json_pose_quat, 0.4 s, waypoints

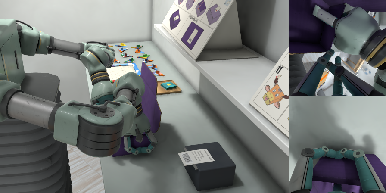R 487 -120 769, 14 -1 -99, -87 47 -13, 7, tips 0 -13 130, 0 -3 131, -18 9 131. L 406 -116 868, 21 -65 -73, 81 -30 50, 29, tips 0 -33 130, 13 -12 155, -15 -8 155. Base. Camera 381 -949 1386, 13 89 -44, 99 -14 1
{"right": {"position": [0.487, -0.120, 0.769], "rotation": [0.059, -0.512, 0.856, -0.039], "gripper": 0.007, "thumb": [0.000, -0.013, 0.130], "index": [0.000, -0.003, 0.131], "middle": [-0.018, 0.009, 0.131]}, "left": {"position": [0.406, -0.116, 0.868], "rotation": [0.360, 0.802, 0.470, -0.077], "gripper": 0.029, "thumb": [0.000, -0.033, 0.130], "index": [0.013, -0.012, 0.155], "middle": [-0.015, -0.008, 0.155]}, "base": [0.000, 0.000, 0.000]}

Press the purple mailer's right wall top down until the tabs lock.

{"right": {"rotation": [0.059, -0.512, 0.856, -0.040], "gripper": 0.011, "thumb": [0.000, -0.018, 0.132], "index": [-0.002, 0.003, 0.131], "middle": [-0.017, 0.009, 0.131]}, "left": {"position": [0.406, -0.117, 0.869], "gripper": 0.030, "index": [0.013, -0.012, 0.156], "middle": [-0.016, -0.008, 0.156]}}
